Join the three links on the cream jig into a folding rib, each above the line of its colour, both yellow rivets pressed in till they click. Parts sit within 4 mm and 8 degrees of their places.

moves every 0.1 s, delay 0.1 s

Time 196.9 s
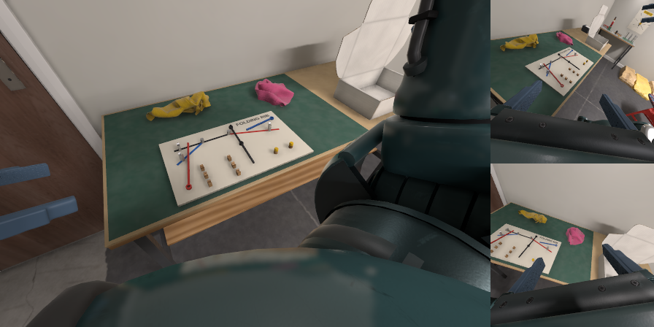C547 R582516357453547575562457566110e536469307 L433558292559542569579487440110e386577194 E461548

hold
R500498500 L500498500
R500494500e500494500 L500494500e500494500
R500487500e500487500 L500488500e500487500
R500481500e500481500 L500481500e500481500
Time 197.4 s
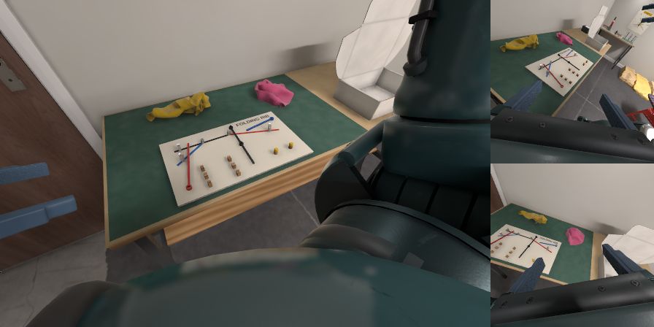C547 R582516357453547575562457566110e536469306 L433558292559542569579487440110e386578194 E461548

R500476500e499479499 L500476500e499478501
R500475500e499478499 L500474500e499477502
R500476500e499478499 L500476500e499478501
R500478500e500478500 L500478500e500479500
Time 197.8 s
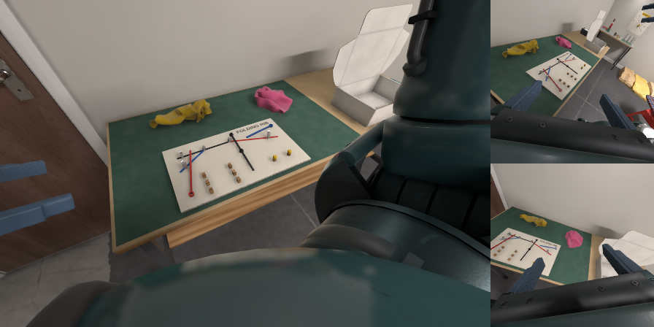C547 R582515357453547575562457566110e536470306 L433556292559542569579488440110e386578194 E461548

R500479500e500478500 L500479500e500479500
R500479500e500479500 L500479500e500479500
R500480500e500479500 L500480500e500479499
R500480500e500479500 L500480500e500479499
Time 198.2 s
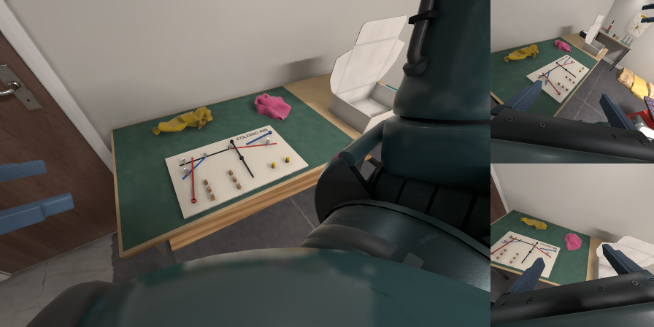C547 R582514357453547575562457566110e536469306 L433556292559542569579487440110e386578195 E461548

R500480500e500479500 L500480500e500479500
R500480500e500480500 L500480500e500480500
R500480500e500480500 L500480500e500480500
R500479500e500480500 L500480500e500480500
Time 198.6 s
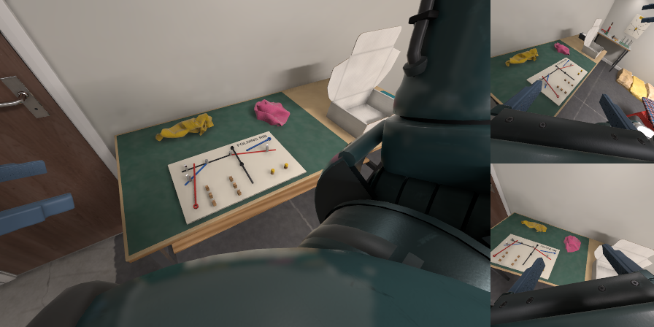C547 R582514357453547575562457566110e536469306 L433556292559542569579487440110e386578195 E461548

R500480500e500480500 L500480500e500480500
R500480500e500480500 L500480500e500480500
R500481500e500480501 L500481500e501481500
R500485500e501480502 L500485500e502482497
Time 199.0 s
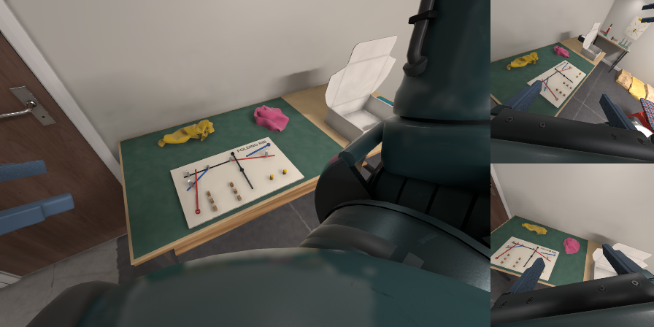C547 R582514357453547575562457566110e536469306 L433556292559542569579487440110e386578195 E461548

R500491500e502485502 L500491500e502487497
hold
hold
hold
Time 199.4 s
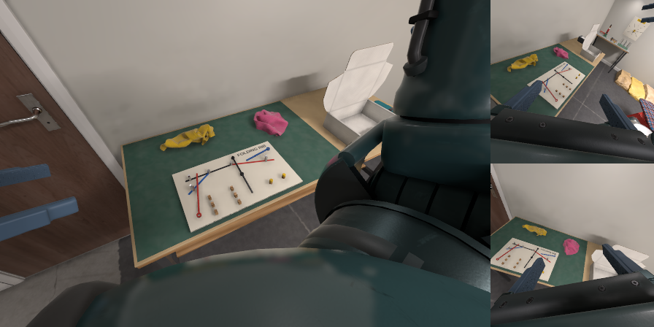C547 R582516357453547575562457566110e536469307 L433559292559542569579487440110e386578194 E461548

hold
hold
B501500498
B503498491
B506495480
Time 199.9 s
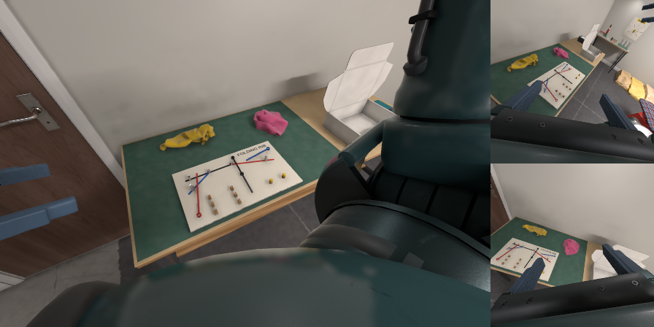C547 R582516357453547575562457566110e536469307 L433558292559542569579487440110e386578194 E461548

B510491467
B513488455
B516486445
B519484437
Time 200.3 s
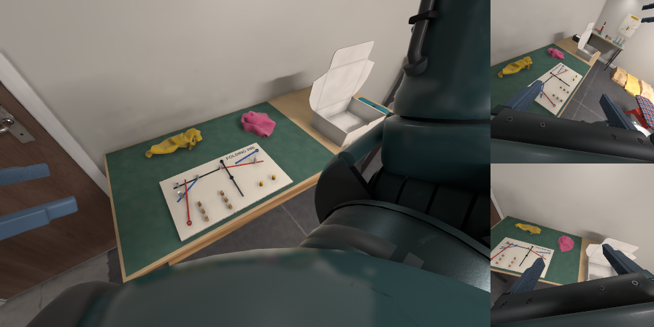C547 R582516357453547575562457566110e538469307 L433558292559542569579487440110e386578198 E461548

B521482430
B522480425
B523479421
B524480420
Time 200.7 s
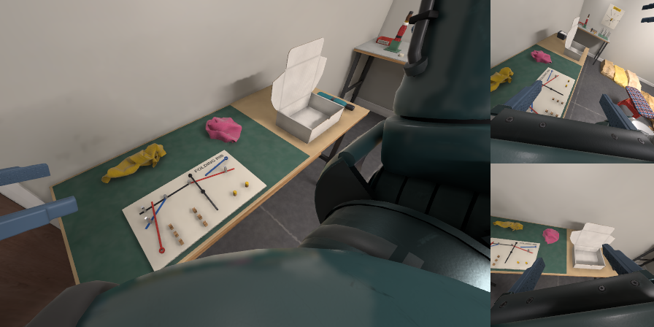C547 R582516357453547575562457566110e537469307 L433558292559542569579487440110e387578194 E461548

B523480421
B522480424
B521481429
B519483435
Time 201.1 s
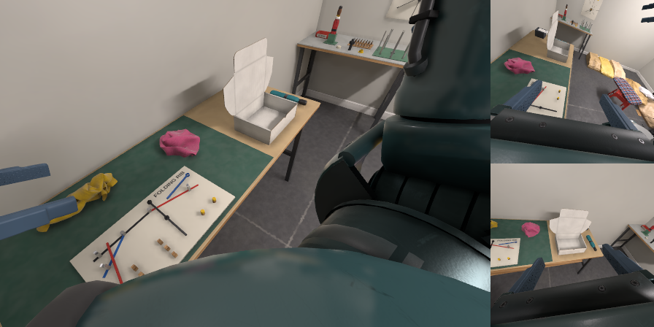C547 R582516357453547575562457566110e537469306 L433558292559542569579487440110e387577194 E461548

B517486444
B514488453
B511491465
B507494477
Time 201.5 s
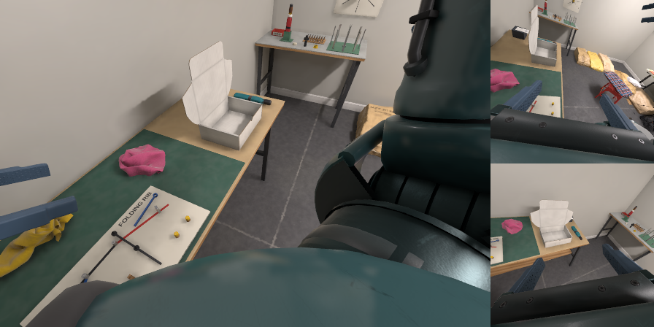C547 R582516357453547575562457566110e537469306 L433558292559543569579487440110e386577194 E461548

B503498489
hold
hold
hold
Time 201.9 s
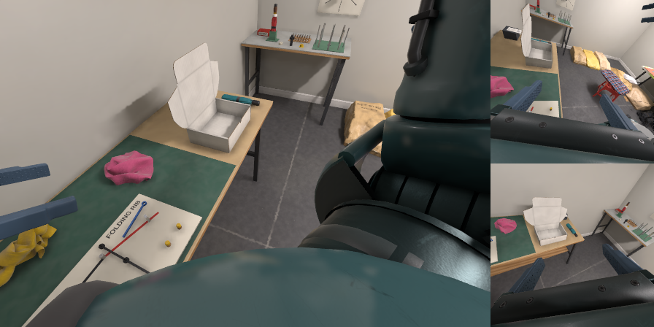C547 R582516357453547575562457566110e537469306 L433558292559542569579487440110e386577194 E461548

hold
hold
hold
hold
E512500
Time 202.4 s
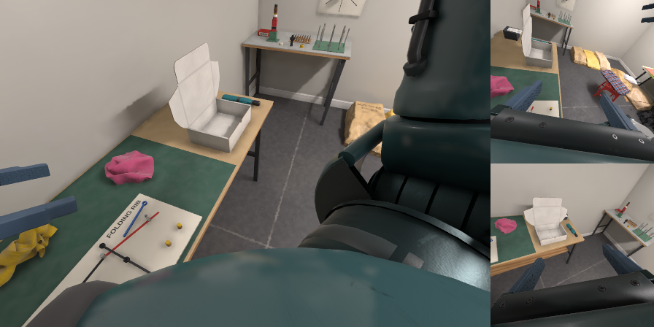C547 R582516357453547575562457566110e536469307 L433558292559542569579487440110e386577194 E461548

E537500
E571501
E604501
E630501
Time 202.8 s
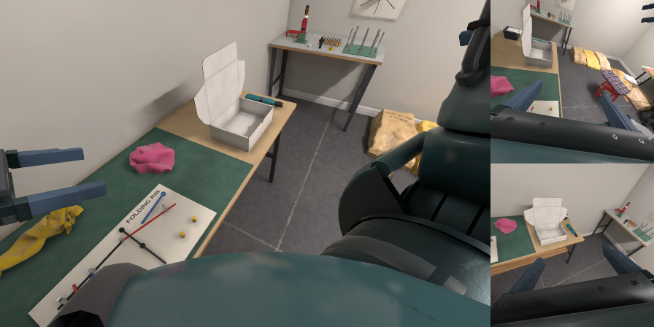C547 R603516342467547582572457554110e549469299 L445558302570542558568487427110e382577214 E471548

E645501
E646502
E634502
E609501
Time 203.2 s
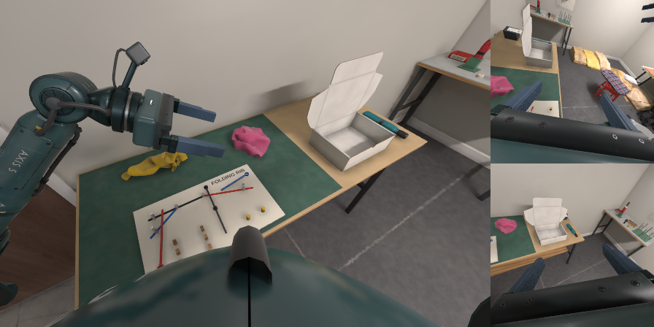C548 R650516254524547585590457498110e582468254 L501558321591542502508487401110e397577290 E509548

E575500
hold
hold
hold
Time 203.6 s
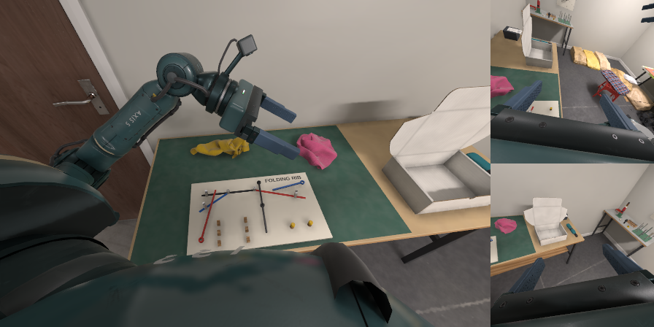C548 R652516216545547576587457476110e585468233 L524558318588542480484487402110e416577314 E523548

hold
hold
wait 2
Le495493502
Le486480505
